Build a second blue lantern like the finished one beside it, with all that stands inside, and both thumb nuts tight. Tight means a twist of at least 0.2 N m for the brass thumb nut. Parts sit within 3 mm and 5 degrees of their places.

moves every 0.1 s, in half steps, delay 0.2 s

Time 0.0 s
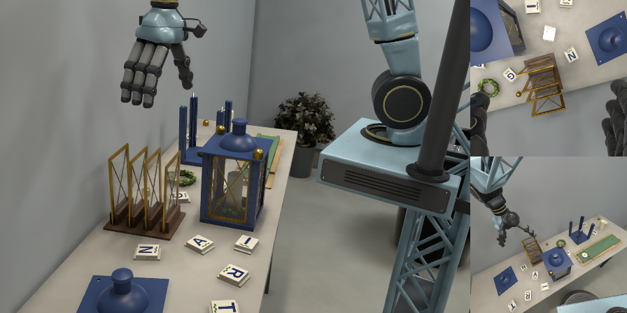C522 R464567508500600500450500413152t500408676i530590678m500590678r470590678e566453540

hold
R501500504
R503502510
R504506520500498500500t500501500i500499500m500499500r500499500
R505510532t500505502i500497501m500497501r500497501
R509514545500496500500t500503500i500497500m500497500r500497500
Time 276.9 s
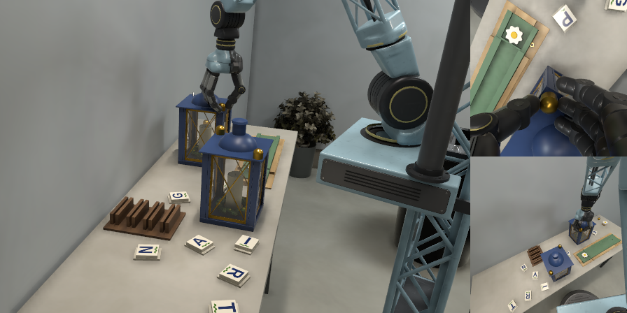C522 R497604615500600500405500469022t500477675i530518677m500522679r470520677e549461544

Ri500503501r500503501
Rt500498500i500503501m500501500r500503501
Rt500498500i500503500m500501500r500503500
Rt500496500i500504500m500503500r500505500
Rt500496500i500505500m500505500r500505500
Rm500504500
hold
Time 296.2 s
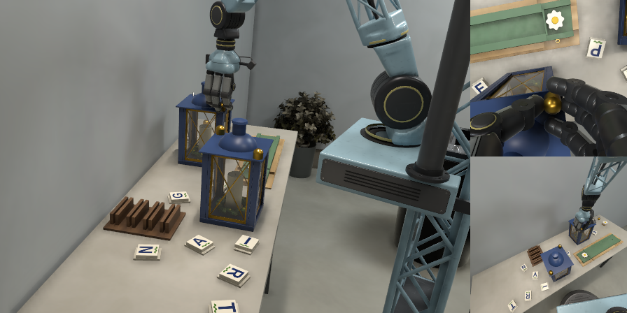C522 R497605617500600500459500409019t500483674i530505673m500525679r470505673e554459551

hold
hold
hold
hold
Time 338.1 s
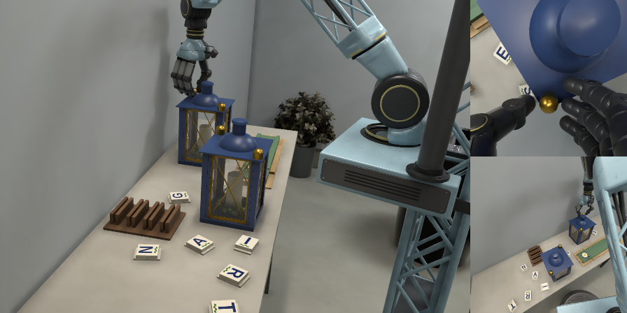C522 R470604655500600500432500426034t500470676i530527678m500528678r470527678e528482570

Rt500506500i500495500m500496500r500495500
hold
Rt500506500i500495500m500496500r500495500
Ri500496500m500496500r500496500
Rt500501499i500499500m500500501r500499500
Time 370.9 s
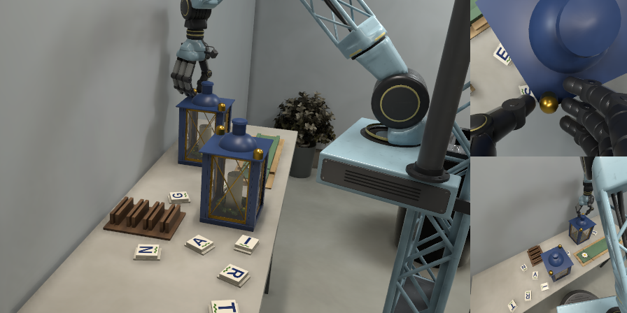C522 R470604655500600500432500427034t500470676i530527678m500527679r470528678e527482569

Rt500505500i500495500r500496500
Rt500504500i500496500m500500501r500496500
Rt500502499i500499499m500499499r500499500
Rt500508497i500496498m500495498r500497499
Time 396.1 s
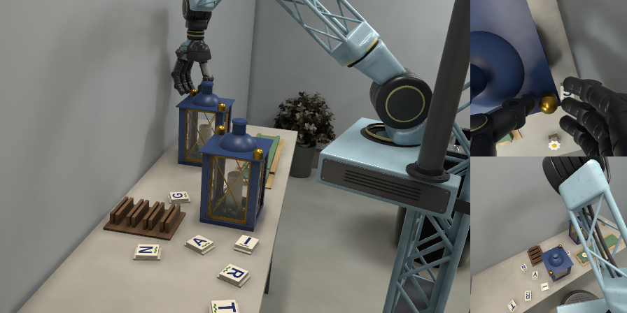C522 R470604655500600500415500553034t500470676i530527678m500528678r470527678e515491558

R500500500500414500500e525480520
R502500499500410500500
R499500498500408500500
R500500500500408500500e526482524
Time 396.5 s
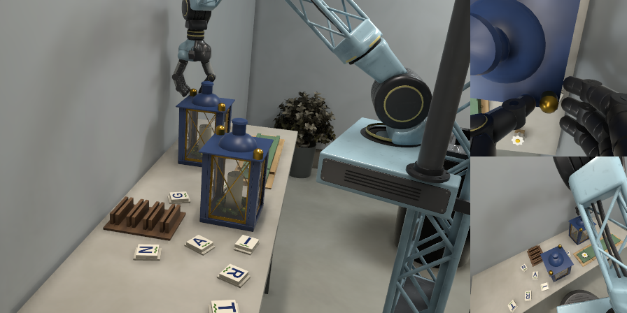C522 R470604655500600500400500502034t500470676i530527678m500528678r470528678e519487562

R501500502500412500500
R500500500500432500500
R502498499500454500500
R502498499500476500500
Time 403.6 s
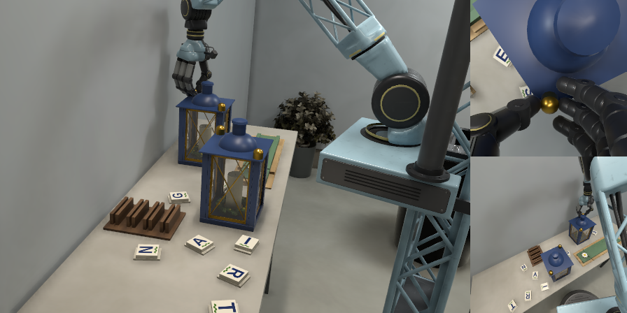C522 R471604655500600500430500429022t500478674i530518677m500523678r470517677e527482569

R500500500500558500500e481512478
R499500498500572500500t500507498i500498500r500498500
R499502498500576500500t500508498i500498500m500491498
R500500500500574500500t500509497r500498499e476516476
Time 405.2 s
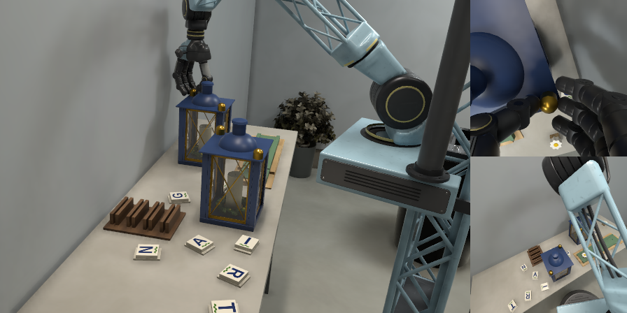C522 R471604655500600500417500556022t500476676i530518678m500522679r470517678e515491557

Rt500500499i500499500r500499500
Rt500499500i500501500m500501500r500500499
Rm500501500r500501500
Rt500499500i500502500m500502500r500502500
Rt500495500i500505500m500505500r500506501
Rt500492500i500508501r500510501
Rt500492500
Ri500505500m500501499
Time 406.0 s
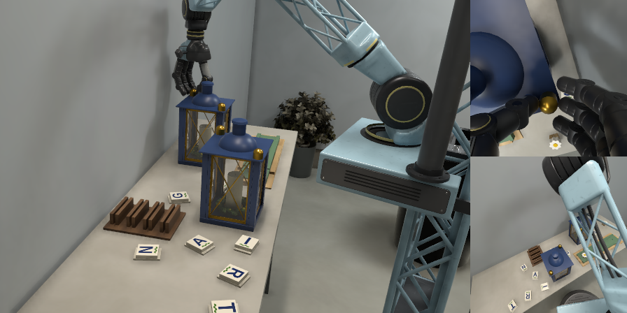C522 R470604655500600500417500556027t500474676i530520678m500524679r470518677e515491557

Rt500498500
Rt500501500r500501500
Ri500501500
hold
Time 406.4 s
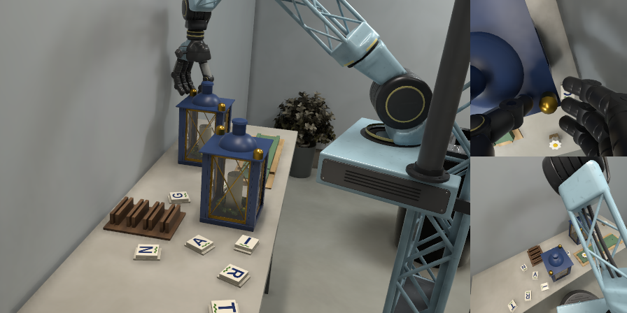C522 R470604655500600500417500556036t500468676i530527678m500527678r470527678e515491557

hold
R500500500500476500500
R500500500500452500500
R501500502500430500500e520484519
R500500500500414500500
R500500500500408500500e526480524
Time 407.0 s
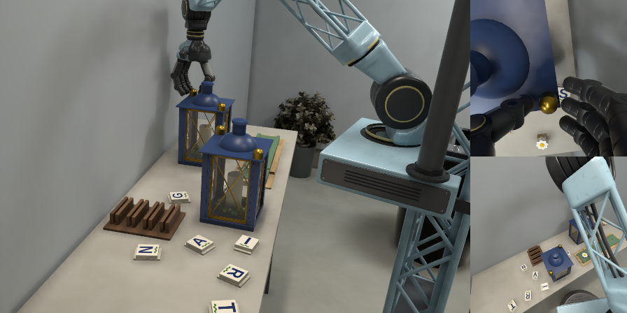C522 R470605655500600500406500535036t500468676i530527678m500527678r470527678e516490559

R502500501500408500500
R500500500500408500500
R500500500500412500500t500501500e526482524
R500498500500432500500t500502500m500499500r500499500
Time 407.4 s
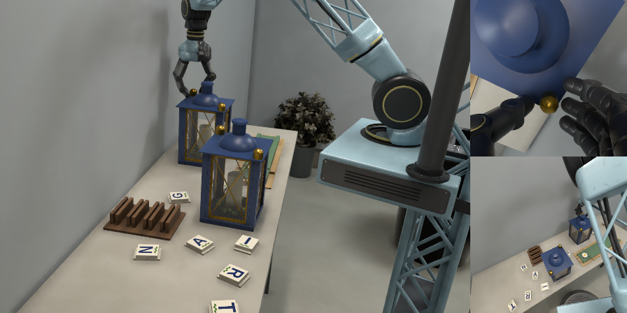C522 R471605655500600500405500468036t500468676i530527678m500527678r470527678e522485564

R499498498500454500500t500505499i500498500m500498500r500498499
R500498500500478500500t500501500i500500501m500501500r500501500
Ri500501500m500501500r500501500
Ri500501500
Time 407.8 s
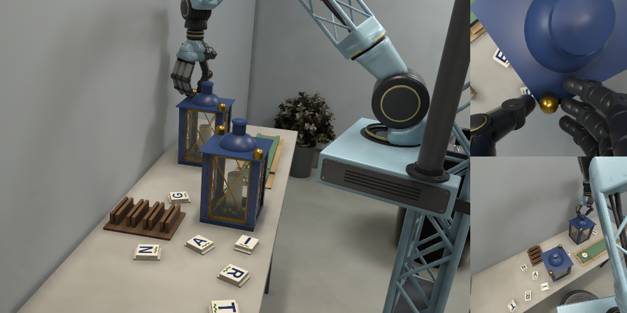C522 R470604655500600500429500429032t500471675i530527678m500526678r470526678e526482569

R500500500500500500500
hold
Rt500501500i500498500m500499500r500498500
Rt500504500i500495500m500495500r500495500
hold
Rt500504500i500495500r500495500
Rt500504500i500496500m500496500r500496500
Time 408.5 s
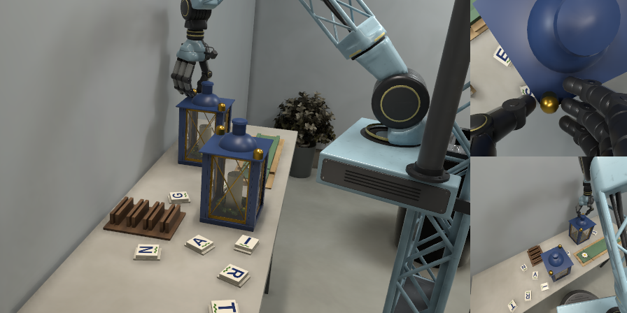C522 R470604655500600500430500429032t500471675i530526678m500526678r470526678e527482569

Rt500501500i500499500m500499500r500499500
Rt500508498i500497499m500496499r500497499
Rt500513495i500494497m500492497r500494497
R502500499500502500500
R500500500500514500500t500512495i500494498m500490497r500494498
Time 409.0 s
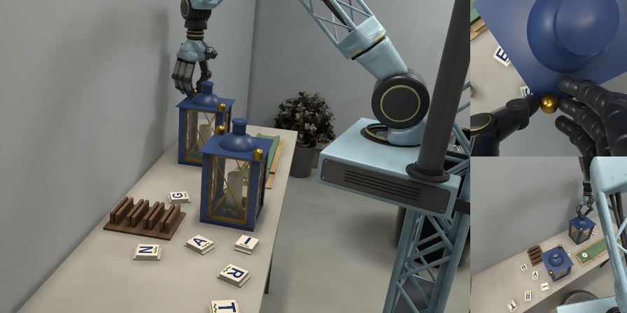C522 R470604655500600500430500429024t500476675i530521678m500523678r470521678e527482569

R499500498500528500500t500510497
R499500498500548500500i500498500r500498500e482510482
R499500498500566500500
R498500499500574500500t500509497r500500501
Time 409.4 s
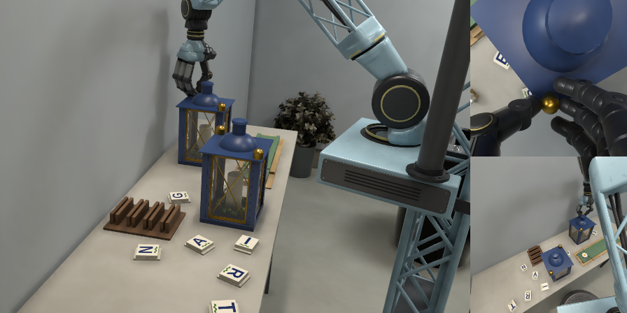C522 R471605655500600500423500437021t500479674i530514675m500523678r470514675e526483568

R498500499500576500500t500508498i500500501m500490498e475518478
R498500501500576500500t500507498i500501501m500492498r500501501
R498500501500576500500t500505498i500502501m500493498
R498500501500574500500t500505499i500502501m500494499r500502501e475520478
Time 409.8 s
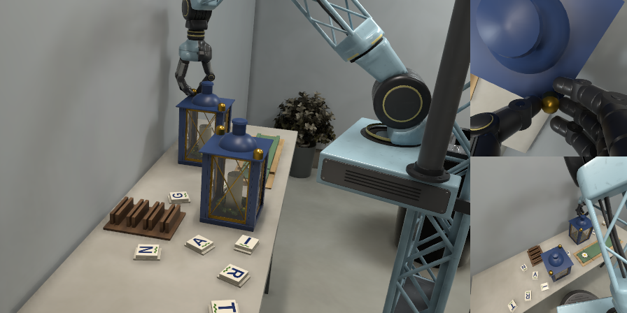C522 R471604655500600500401500484021t500479675i530514675m500523678r470514676e521486564

R498500501500572500500t500503499i500503501m500495499r500503501
R498502501500560500500t500502499i500503501m500496499r500503501
R501502502500544500500t500502499r500503501
R499502502500522500500t500502499m500497499
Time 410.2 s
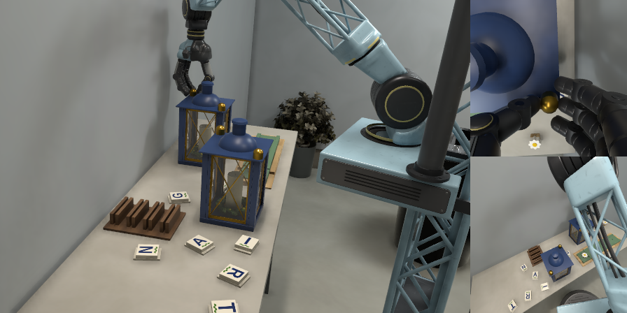C522 R471604655500600500408500538021t500477676i530516677m500522678r470515677e517489559

hold
R500500500t500505499m500497499
R500500500500500500500t500506498i500499500m500496499r500499499
Rt500507498
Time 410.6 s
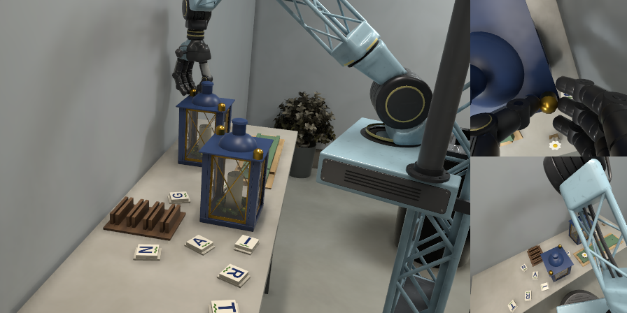C522 R470604655500600500417500556022t500476676i530518677m500522678r470518678e515491558

Rt500505499m500497499
Rt500501500i500501500m500499500r500501501
Rt500499500m500501500
Rt500499500i500502500r500502501
Rt500499500i500502500m500501500r500502500
Rt500499500i500502500m500501500r500502500
Rt500497500i500504500m500503500r500504500
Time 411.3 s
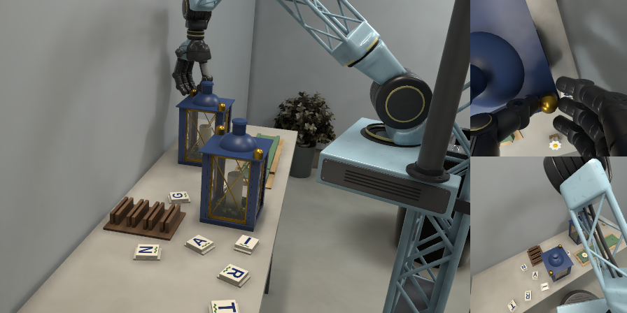C522 R471604655500600500417500556024t500475676i530518677m500523678r470518678e515491558

Rt500494500i500507500m500505500r500508500
Rt500494500i500507501
Rt500497500
hold
Ri500502500
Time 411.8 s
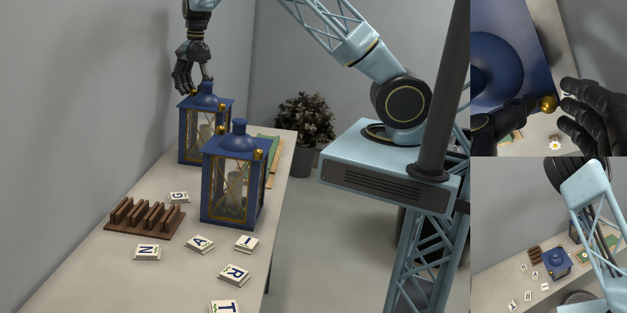C522 R470604655500600500417500556033t500471676i530524677m500527678r470525678e515491558

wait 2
R500500500500478500500e502498501
R500500500500452500500
R501500502500430500500
R502500501500416500500e525480520
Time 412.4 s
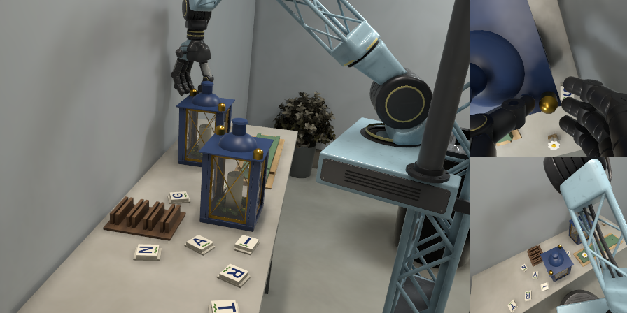C522 R470604655500600500414500551035t500470676i530528678m500528679r470527678e515491558

R502500499500410500500
R499500498500408500500
R500500500500408500500e528480525
R501498502500412500500
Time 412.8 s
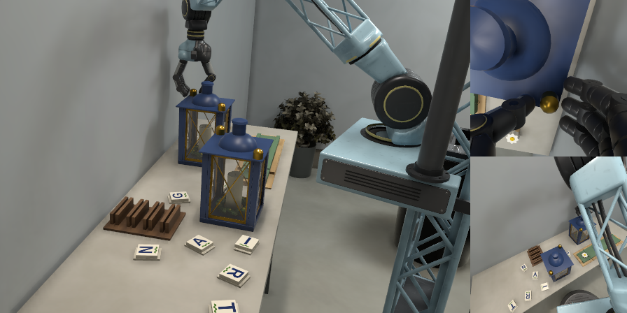C522 R471604655500600500400500494035t500470676i530528678m500528679r470527678e520487563

R500498500500432500500
R502498499500454500500
R500500500501478502500
Re497500497
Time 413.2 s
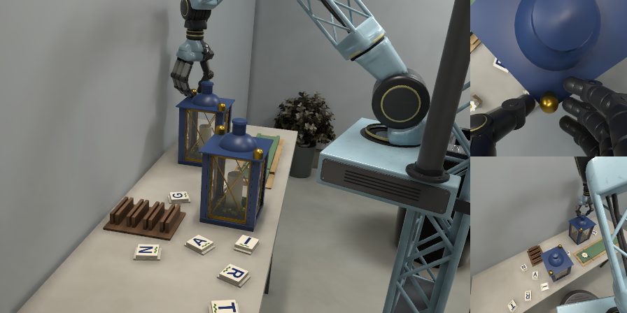C522 R470604655501600500422501437036t500470676i530528678m500529679r470527678e526483568

R499500498500500500500
hold
Rt500502500i500499500m500497499r500499500
Rt500505500i500495500m500494499r500496500
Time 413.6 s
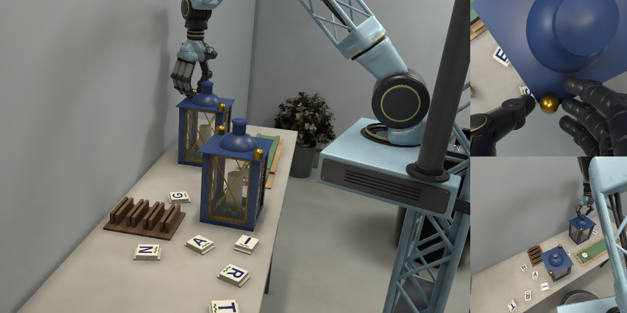C522 R470604655500600500429500429035t500470676i530528678m500528678r470527678e526482568

Rm500494500
Rt500505500i500495500r500496500
Rt500505500i500496500m500496500r500496500
Rt500505498i500498499m500498499r500498499
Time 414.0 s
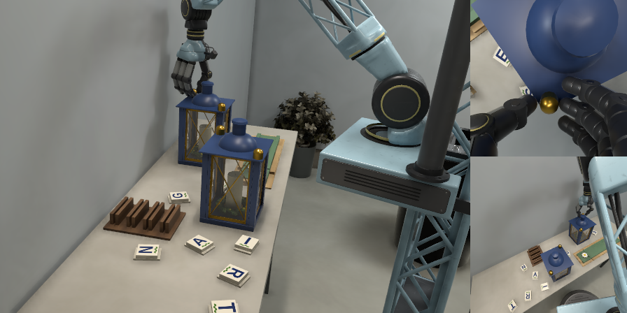C522 R470604655500600500429500429028t500473676i530525678m500524678r470524678e526482568

Rt500511495i500495498m500494497r500495498
Rt500515494i500494498m500492497r500494498
R500500500500502500500t500513495
R500498500500514500500t500513495i500496499m500490497
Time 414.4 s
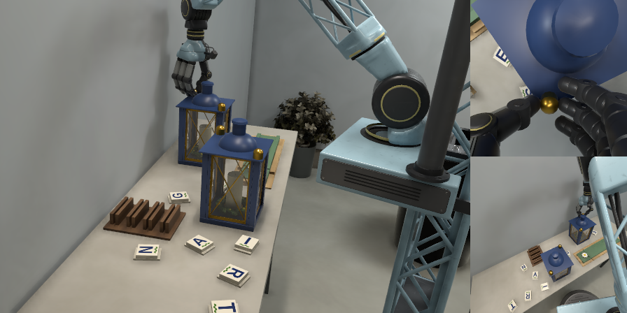C522 R471604655500600500429500429022t500478675i530520677m500523678r470520677e526482568

R498498499500526500500t500511495
R498498499500532500500t500512496i500497500m500487497r500497500
R498498499500536500500t500511496i500498500m500488497r500498500
R498500499500534500500t500510497i500499500m500489497r500499500
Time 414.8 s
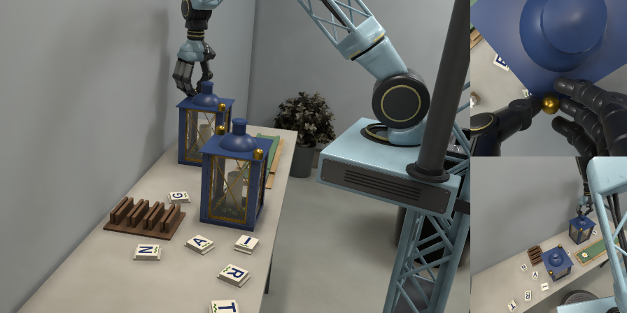C522 R471605655500600500421500439021t500479674i530515676m500523678r470516676e526483568

R498500499500530500500m500489497
R498500499500518500500t500508498i500502501m500492498r500502501
Rt500506498m500493498
Rt500505498i500503501r500503501
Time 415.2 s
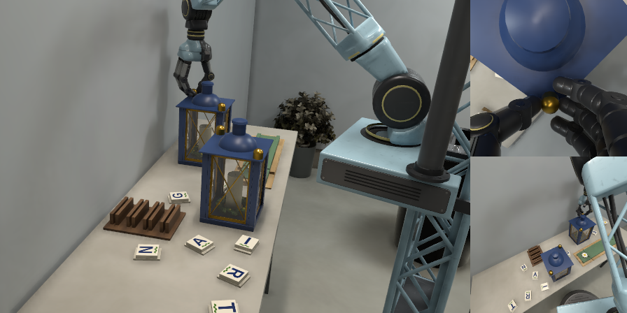C522 R471604655500600500409500459021t500479675i530514676m500523678r470514676e524484566

Rt500504499i500503501m500494499r500503501
R498500501500502500500t500503499i500503501m500495499
R500500500500512500500
R500500500500524500500r500501500e488508489
R500500500500532500500r500501500
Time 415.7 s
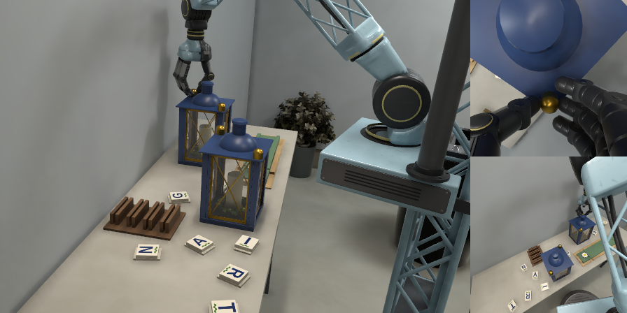C522 R471604655500600500408500460022t500478675i530517677m500522678r470518677e524484566

R498500501500534500500m500494498
R500500500500530500500
R500500500500526500500t500505499
R499500498500516500500r500499500
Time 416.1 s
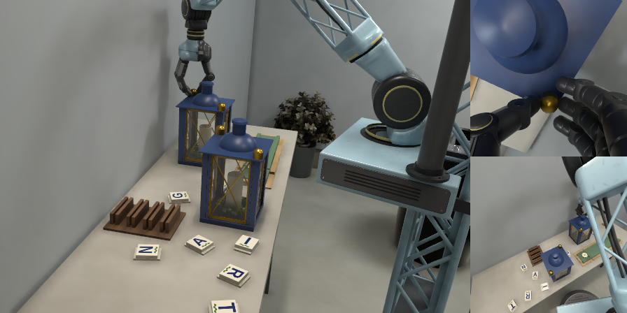C522 R470604655500600500402500481022t500477675i530518677m500522678r470519677e521485564

hold
hold
R500500500500512500500t500504499m500495499
R500500500500524500500m500496499r500501500
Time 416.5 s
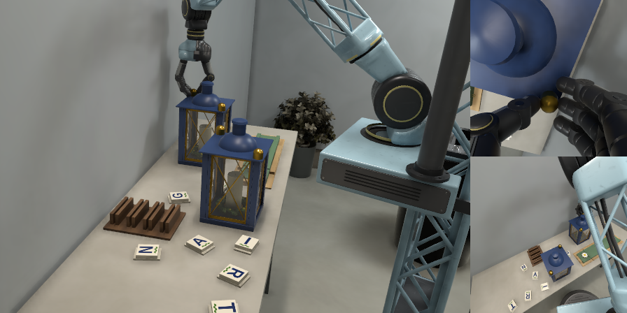C522 R471604655500600500400500493021t500477676i530518677m500522678r470518677e521486563

R500500500500530500500t500503499
R500500500500532500500i500501500e486512487
R500500500500530500500
R498500501500526500500t500502499
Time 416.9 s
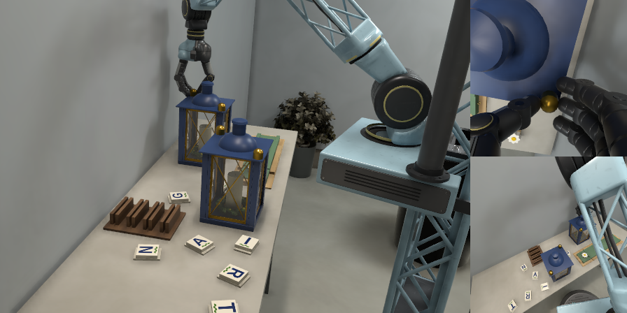C522 R471604655500600500400500508022t500477676i530518677m500522678r470518677e520487562

R500500500500516500500t500503499
Rt500504499
Rt500505499i500499500
Rm500495499r500499500
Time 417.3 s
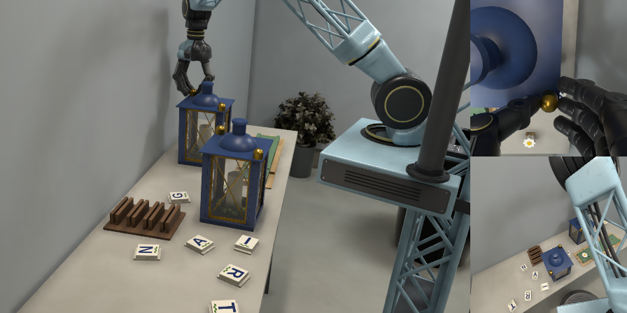C522 R471604655500600500403500526022t500477676i530519677m500522678r470519677e518489560

R500500500500502500500
R498500501500512500500
R498502501500524500500t500504499m500496499r500501500
R500502500500530500500t500503499i500501500
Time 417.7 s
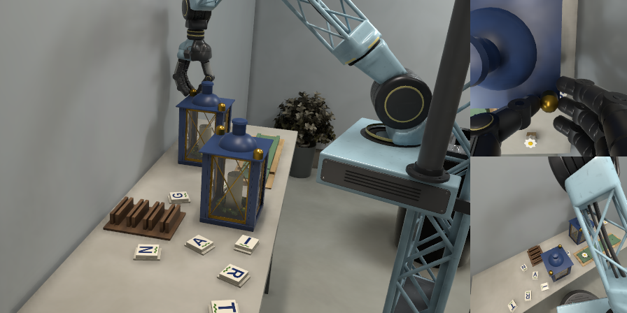C522 R471604655500600500404500528021t500477676i530518677m500522679r470518677e518489560

R499500498500532500500t500502499m500497499
R500500500500530500500i500502500m500498499r500501500
R500500500500526500500e489510491
R498500501500516500500t500503499m500497499
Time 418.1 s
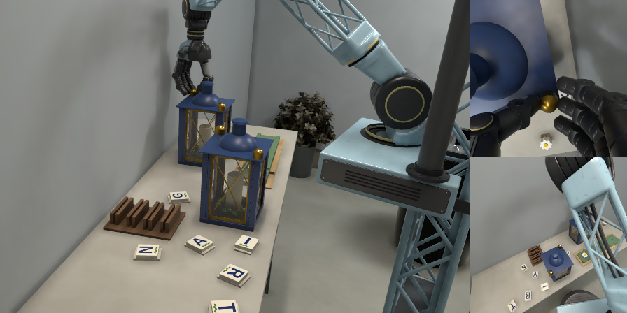C522 R471604655500600500412500548022t500477676i530519677m500521679r470519677e516490559

hold
R500500500i500499500
Rt500505499r500499500
Rt500504499
Rt500501500m500499500r500499500
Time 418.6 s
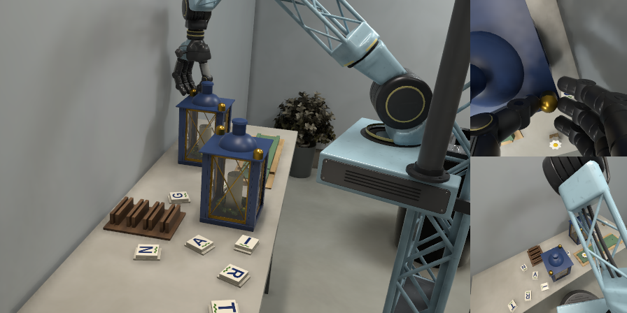C522 R471604655500600500417500556022t500476676i530520677m500521678r470520677e515491558

Rt500499500i500501500m500501500r500501500
Ri500502500r500502500
Rt500498500i500503500m500501500
Rm500501500r500502500
Rt500496500i500504500m500503500r500504500
Rt500495499i500505500m500505499r500506500
Ri500505501m500505500
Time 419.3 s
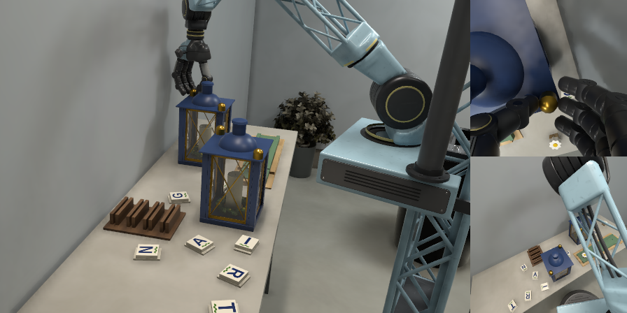C522 R470604655500600500417500556025t500475676i530521677m500523678r470521677e515491558

Rt500498500m500503500r500504501
Rt500499500
Ri500501500
Ri500501500
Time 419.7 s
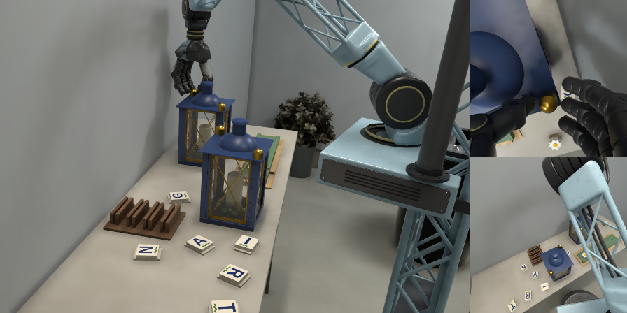C522 R470604655500600500417500556034t500470676i530527678m500527678r470527678e515491558

R500500500
hold
R500500500500496500500
R500500500500478500500
R500500500500454500500
R500500500500432500500e520482517
R500500500500416500500
R502500499500410500500e526480524
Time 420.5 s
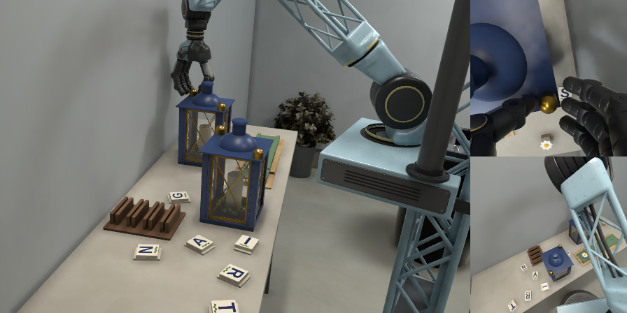C522 R470604655500600500409500541034t500470676i530527678m500527678r470527678e516490559

R502498499500408500500
R500500500500408500500
R502500499500412500500i500493498e524484524
R508500498498430499500i500486497
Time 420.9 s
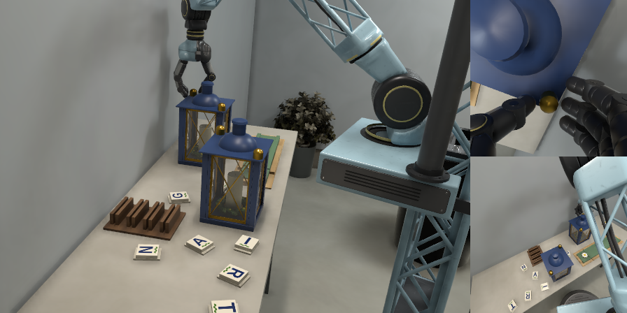C522 R470604655500600500403500477034t500470676i530534680m500527678r470527678e522485564

R511502495499452498500i500480496
R512506497499474498500i500478495
Ri500476495
R513510500501494496500i500475495
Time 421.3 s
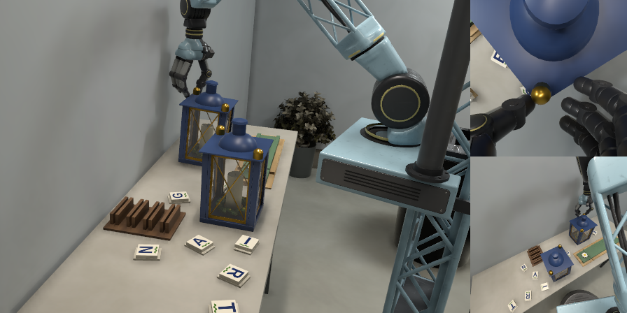C522 R469603655499600500426499433034t500470676i530541680m500527678r470527678e526482569

Rt500503499i500492498m500498499r500498499
R515510500t500509498m500495499r500495499
Rt500517494i500488497m500491497r500491497
Rt500524490i500481496m500487496r500487496
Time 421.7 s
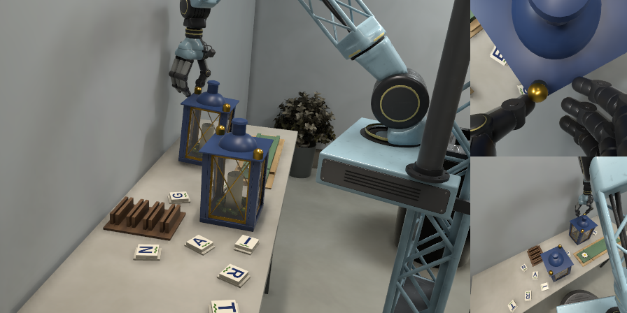C522 R469603655499600499428498431034t500470676i530539679m500527678r470527678e527482569

Rt500522491
R511508495501498498500i500477496m500492498r500492498
R510508493503510497500t500518492
R508506493503524497500t500518493m500497500r500497500
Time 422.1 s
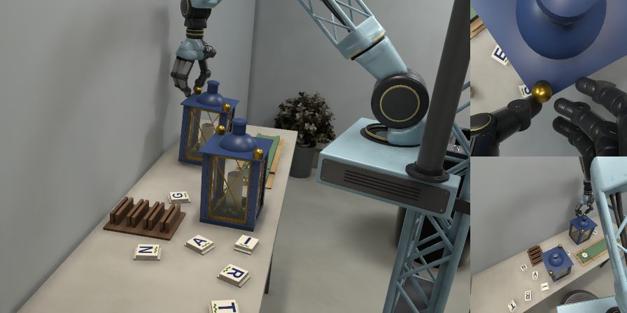C522 R469603656499600499428499431013t500480673i530544678m500516674r470515674e527482570

R508506491501532498500i500477497
R507506488501534498500e483508478
R506506486501532496500
R506508486499530496500t500509495i500486497m500501500r500501500
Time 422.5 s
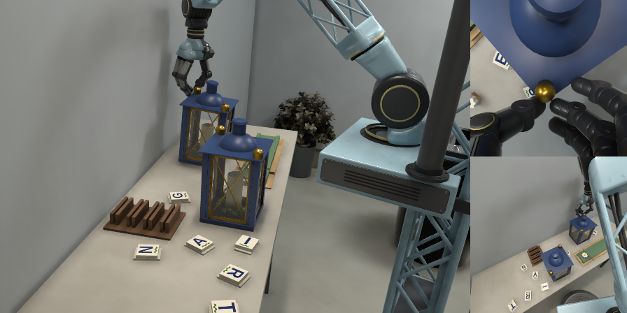C522 R470604657499600500418499443003t500485672i530537677m500511674r470511674e526483569

R507508488499518498500t500504498i500488498m500502501r500502501
Rt500500499i500490498m500502500r500504501
Rt500499501m500502501
Rt500498500i500491498r500503501
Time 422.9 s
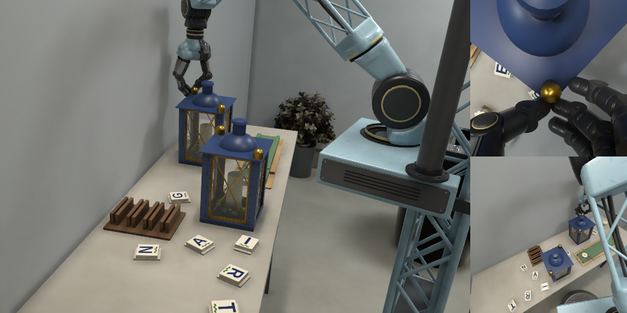C522 R470604657499600501409499459000t500490670i530534678m500513675r470511674e524484566

Rt500501500
Rt500503498i500490498
hold
Rt500505498m500497499r500499500
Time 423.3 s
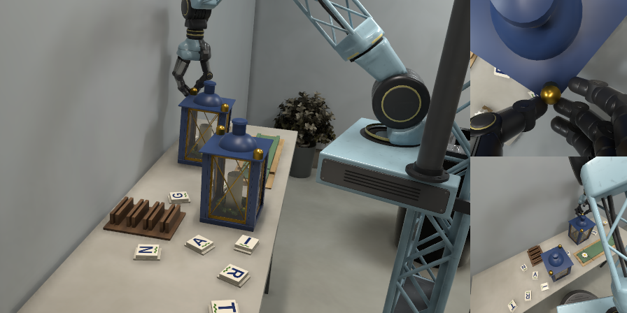C522 R470604657499600501408499460007t500486672i530534677m500516676r470515675e524484566

Ri500490498
R506504492
R506502492
hold
R506500492
R505498494m500498499
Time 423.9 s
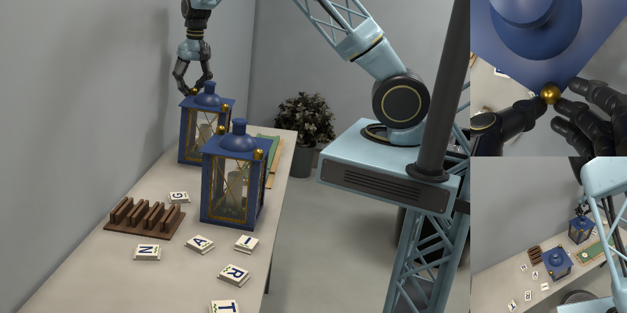C522 R470604657499600501408499460007t500486672i530534677m500516676r470514675e523484566

hold
R505496494
R505496494t500504498
R503496497r500501500
R501496498i500491498
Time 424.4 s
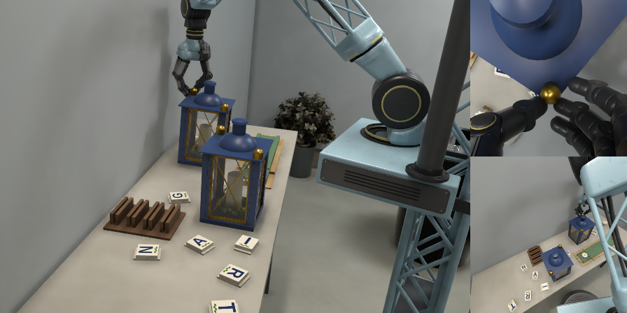C522 R470604657499600501408500460007t500486672i530534678m500516676r470514675e523485566

R503494497498500501500
R504494499
hold
R502494499
